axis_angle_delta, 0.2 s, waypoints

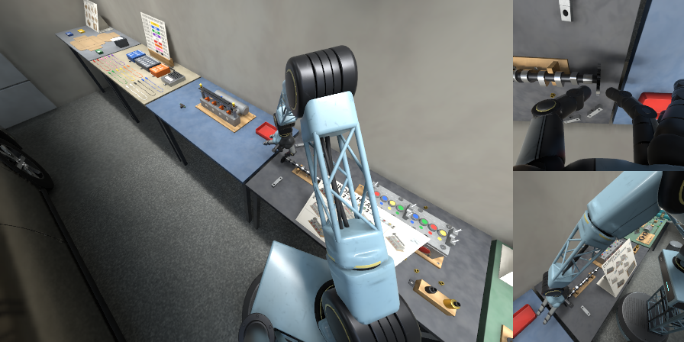R 734 325 120, 21 -8 -97, 36 93 1, 25, tips 0 -25 175, 30 124 157, 0 23 178, -30 125 157. Base. Camera 7 229 938, 54 20 -82, 35 -94 0

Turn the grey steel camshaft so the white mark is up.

position: 0.4 -0.2 -2.6; rotation: -0.38 -0.92 0.05 1.5; gripper: 2.6; thumb: 0.0 0.0 0.0; index: 0.0 0.0 0.1; middle: 0.0 0.0 0.0; ring: 0.0 -0.1 0.0
base: 0.0 0.0 0.0
